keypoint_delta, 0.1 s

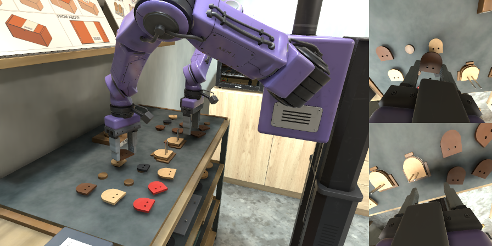R 42 366 910, -1 100 0, 45 0 89, 66. L -168 367 693, -1 100 0, 62 0 79, 52. Base. Camera 443, 2 36 93, 100 -4 0

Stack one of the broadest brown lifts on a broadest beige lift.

R534496535491499506511499494 L551475544489499502513500497 B500500500
